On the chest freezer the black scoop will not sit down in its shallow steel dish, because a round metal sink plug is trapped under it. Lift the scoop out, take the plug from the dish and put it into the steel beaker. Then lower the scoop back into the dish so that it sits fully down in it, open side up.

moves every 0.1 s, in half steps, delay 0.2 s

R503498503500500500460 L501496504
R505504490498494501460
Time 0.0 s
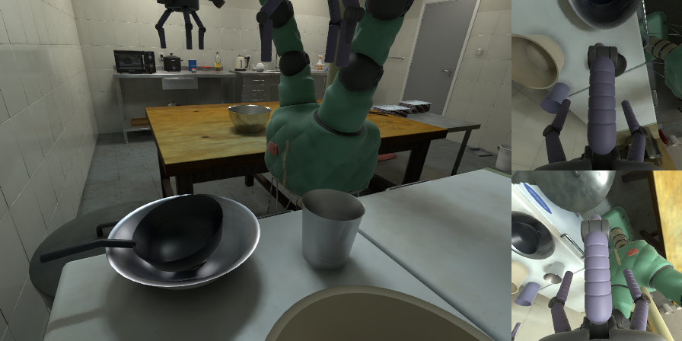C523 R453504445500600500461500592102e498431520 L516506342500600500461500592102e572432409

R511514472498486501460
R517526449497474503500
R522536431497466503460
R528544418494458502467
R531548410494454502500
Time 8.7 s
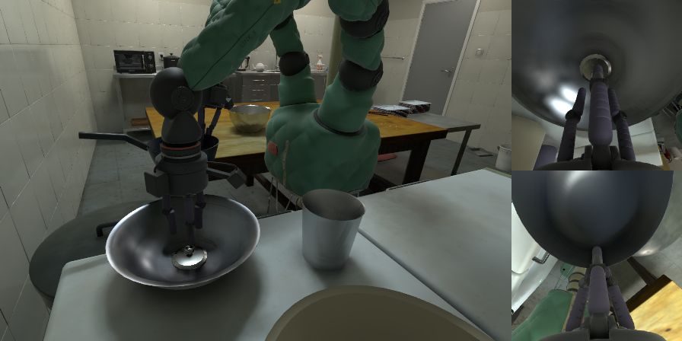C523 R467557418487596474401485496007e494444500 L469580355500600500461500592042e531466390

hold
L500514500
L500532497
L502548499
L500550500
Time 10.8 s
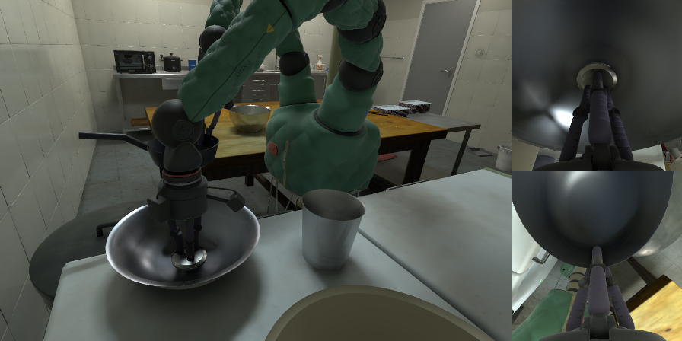C523 R467557418487596474401485496007e494444500 L469591354500600500461500592019e528474388

L500396503
L505378503
L515370505500500500500
L535374507
L560384509
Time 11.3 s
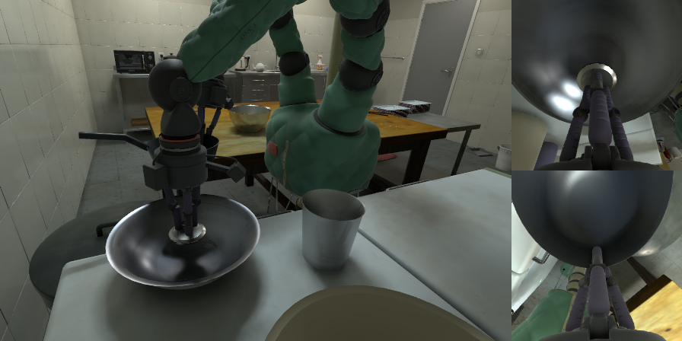C523 R467557418487596474401485496007e494444500 L469574355500600500461500592018e532465391

L586406511
L610432511
L624460512
L632480513
L635490513
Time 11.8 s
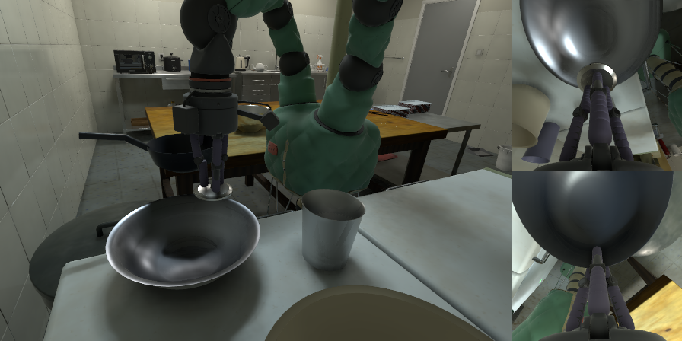C523 R467557418487596474401485496007e494444500 L484554356500600499461500592018e546449397

L636494515
L635496516
L635496516
L631498514
L622500514
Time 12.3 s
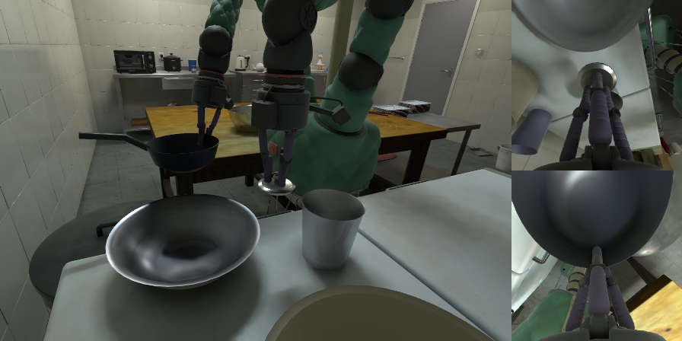C523 R467557418487596474401485496007e494444500 L512553358499600500461500592018e565439403

L604506511
L579516509
L551520507
hold
hold
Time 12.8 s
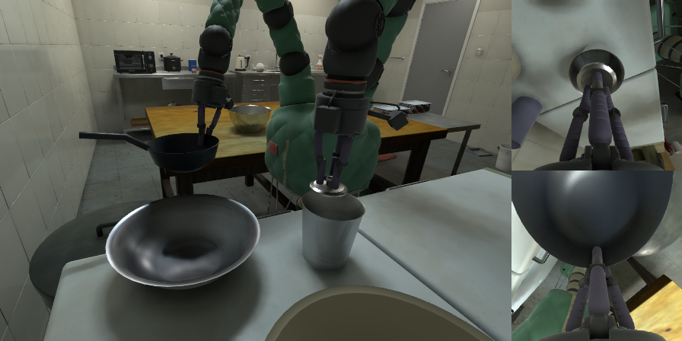C523 R467557418487596474401485496007e494444500 L534555360500600500461500592018e577435409

hold
hold
R506496479 L503518503
R512496453 L503540503
R519496421 L501566502
R523496401500500503500 L502576499
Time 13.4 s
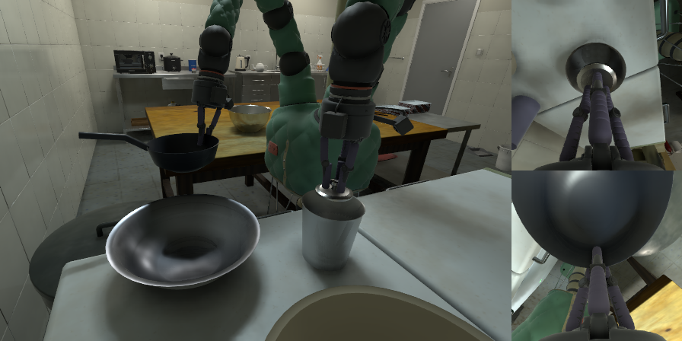C523 R467557418487596474401485496007e494444499 L536557360500600500461500592018e577435409

R526496389500500503500 L501582502
R528496382 L503582503
R528496379500500503500 L501580504
R528496379 L501578504
R526502386 L500572503
